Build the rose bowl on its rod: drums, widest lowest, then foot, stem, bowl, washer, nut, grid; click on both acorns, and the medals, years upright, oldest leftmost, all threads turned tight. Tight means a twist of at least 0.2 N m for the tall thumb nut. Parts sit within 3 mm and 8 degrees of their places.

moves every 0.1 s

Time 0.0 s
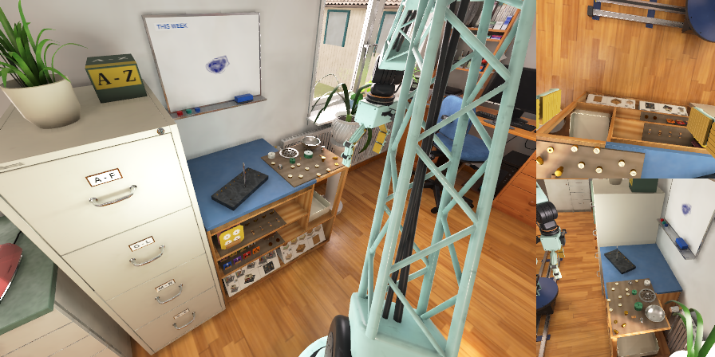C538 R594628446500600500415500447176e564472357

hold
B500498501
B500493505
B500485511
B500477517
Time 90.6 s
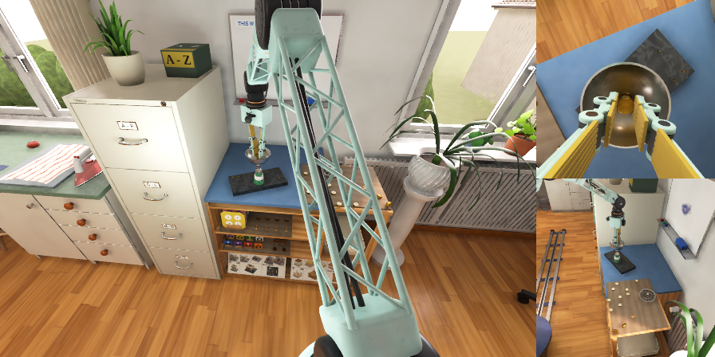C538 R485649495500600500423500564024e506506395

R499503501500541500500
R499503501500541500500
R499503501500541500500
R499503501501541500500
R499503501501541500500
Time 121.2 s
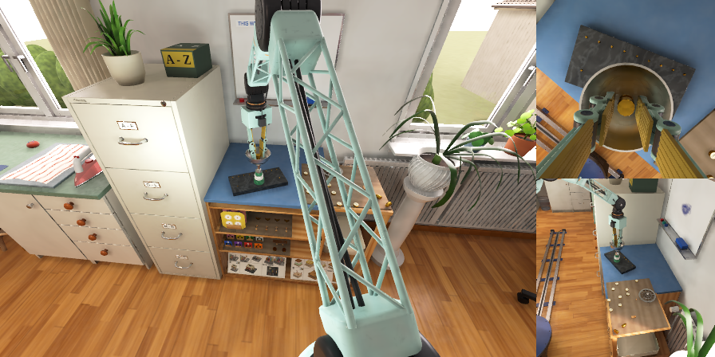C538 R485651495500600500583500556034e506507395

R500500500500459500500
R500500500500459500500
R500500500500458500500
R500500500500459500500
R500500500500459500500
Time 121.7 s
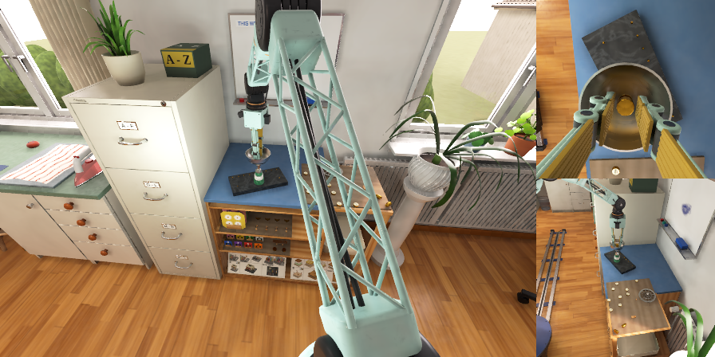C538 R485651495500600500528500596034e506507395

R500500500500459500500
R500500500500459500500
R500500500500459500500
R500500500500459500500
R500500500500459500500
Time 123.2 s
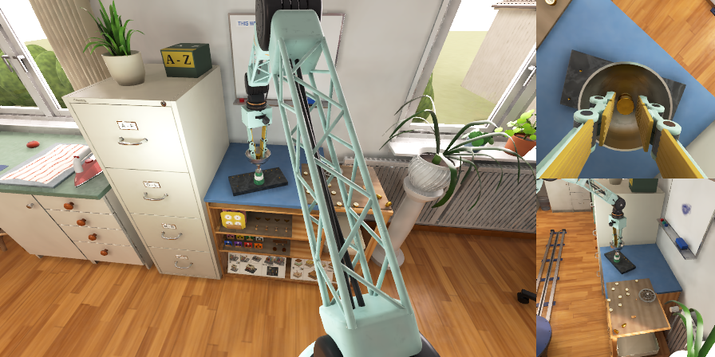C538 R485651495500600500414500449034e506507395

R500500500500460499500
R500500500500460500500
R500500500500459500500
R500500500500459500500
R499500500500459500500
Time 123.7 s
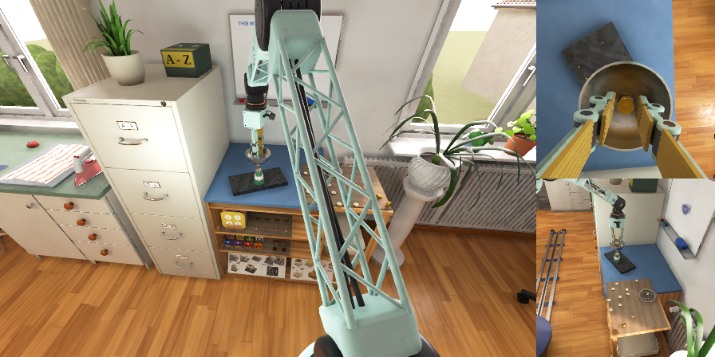C538 R485651495500600500473500404034e506507395

R500500500500459500500
R500500500500459500500
R500500500500459500500
R500500500500459500500
R500500500500459500500
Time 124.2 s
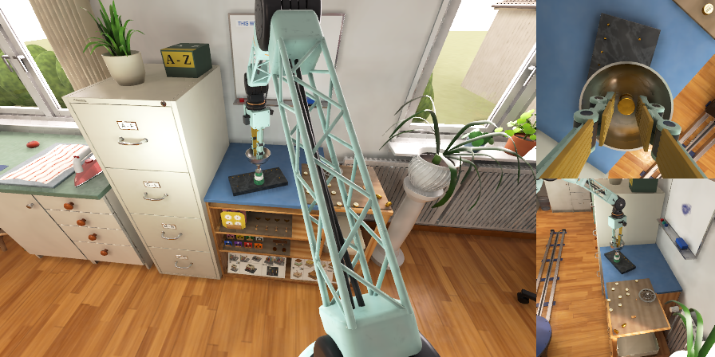C538 R485651495500600500548500412034e506507395

R500500500500469500500
R500500500500485500500
hold
hold
R500500500500501500480
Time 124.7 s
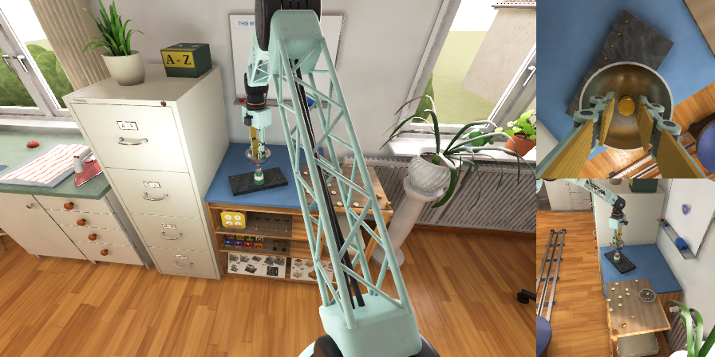C538 R485651495500600500565500424034e506507395

hold
hold
hold
hold
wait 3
R500500501500517500500
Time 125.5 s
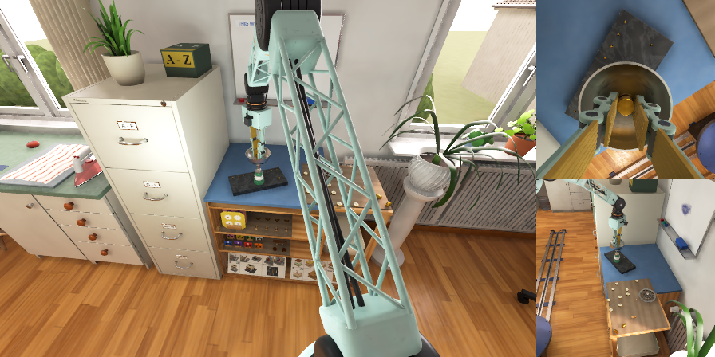C538 R485651495500600500565500424024e506507395

R500500501500534500500
R500500501500541500500
R499500501500541500500
R499500501500541500500
R500500501500542500500
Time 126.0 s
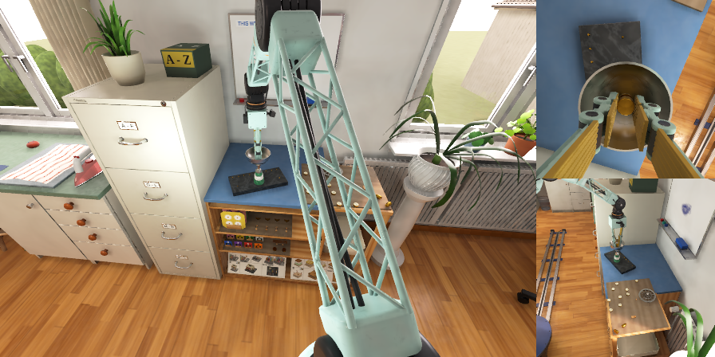C538 R485651495500600500501500400024e506507395

R500500501500542500500
R500500501501542500500
R500500501501541500500
R499500501500541500500
R500500501500541500500
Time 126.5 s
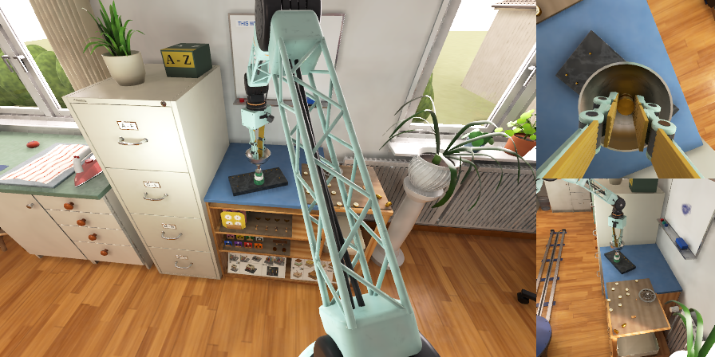C538 R485651495500600500431500428024e506507395

R500500500500542500500
R500500500501542500500
R499500500500541500500
R499500500500541500500
R500499500500541500500
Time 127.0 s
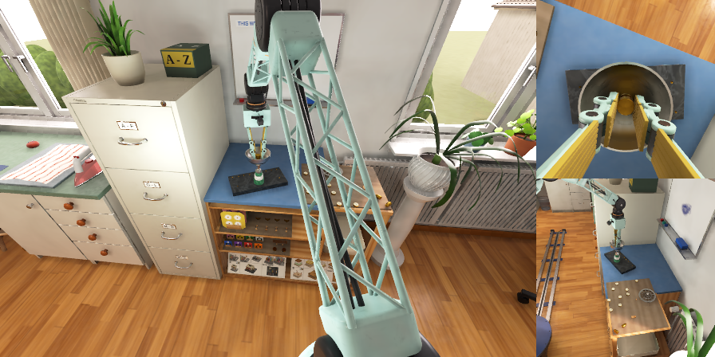C538 R485651495500600500400500497024e506507395

R500499500501541500500
R499499500500541500500
R499499500500541500500
R499499500500541500500
R499499500500541500500
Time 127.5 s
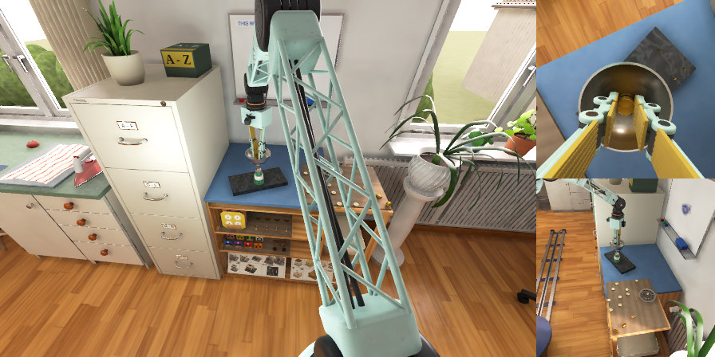C538 R485651495501600500426501567024e506507395

R499499500500541501500
R499499500500541501500
R499499501500541500500
R499499501500542500500
R499499501501542500500
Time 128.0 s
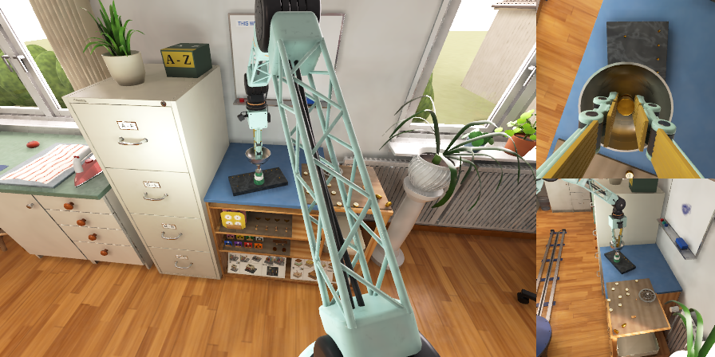C538 R485651495501600499492501600025e506507395

R499499501501542500500
R499499501500542500500
R500499501500542500500
R500499500501541500500
R500499500501536500500
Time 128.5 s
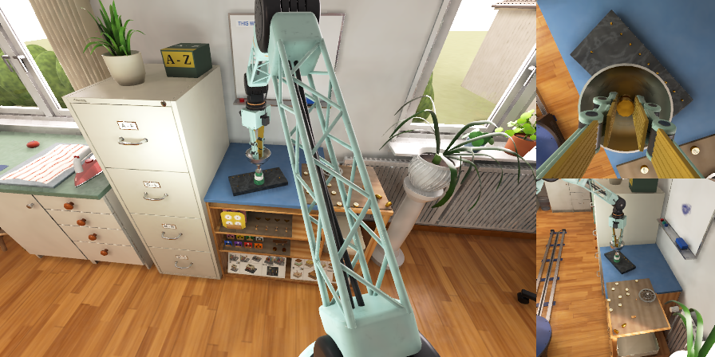C538 R485651495500600500563500577025e506507395

R500499500500528500500
R500499500500520500500
R500499500500514500500
R500499500501510500500
R500499500500507500500
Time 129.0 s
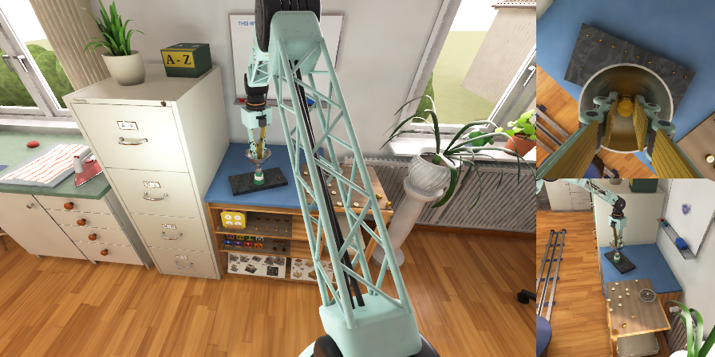C538 R485651495500600500586500552024e506507395

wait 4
R500498499
hold
hold
R500498499500501500510
hold
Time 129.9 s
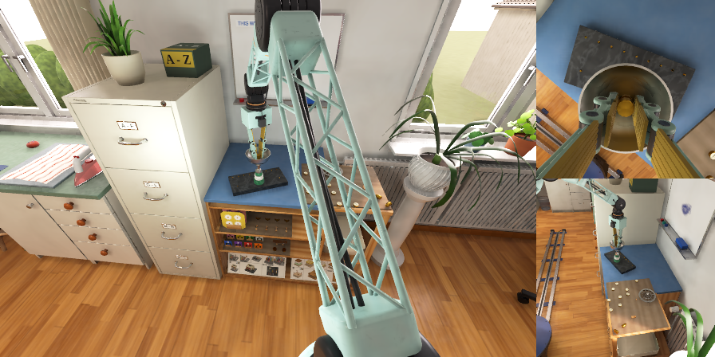C538 R485651495500600500587500549024e506507395

hold
hold
R500500500
hold
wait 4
R500501500
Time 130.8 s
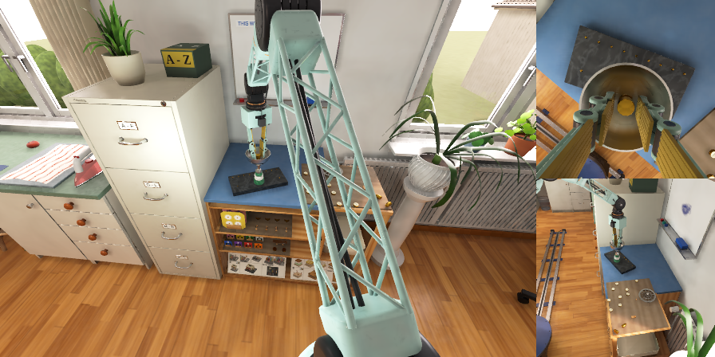C538 R485651495500600500587500548034e506507395

hold
hold
hold
R500500500500483500500
R500500500500466500500
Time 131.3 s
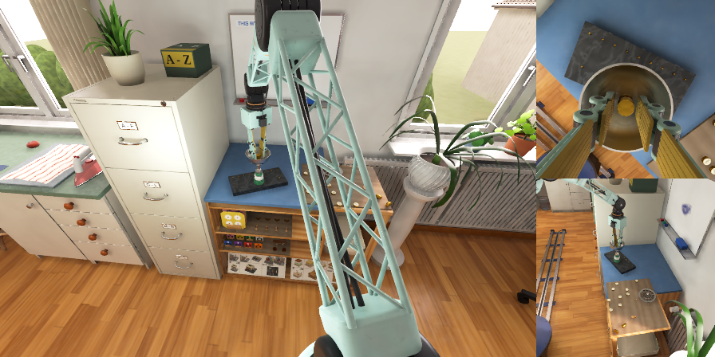C538 R485651495500600500578500562034e506507395

R500500500500459500500
R500500500500458500500
R500500500500458500500
R500500500500459500500
R500500500500460500500
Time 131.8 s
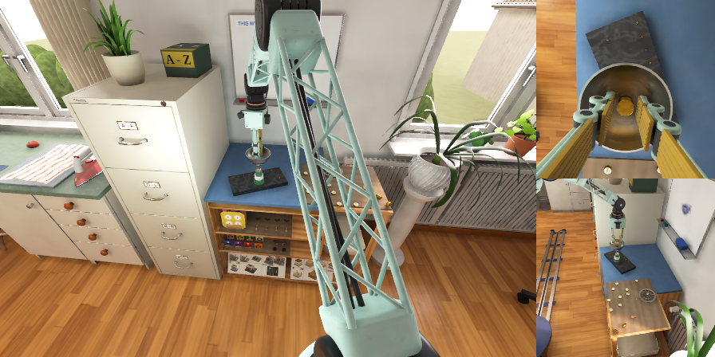C538 R485651495500600500512500599034e506507395

R500500500500465500500
R500500500500479500500
hold
hold
R500500500499501500479
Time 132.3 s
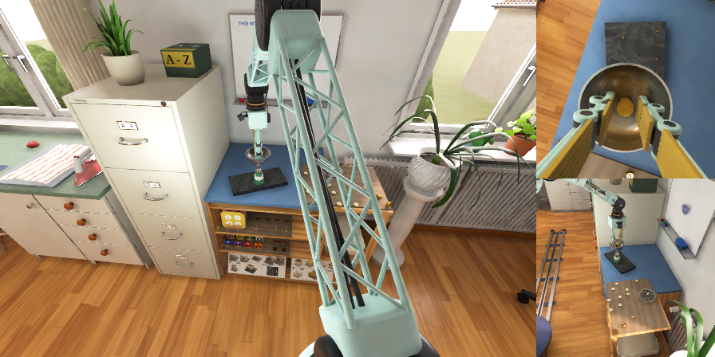C538 R485651495500600500486500599034e506507395

hold
hold
hold
hold
hold
R500500501501517500500
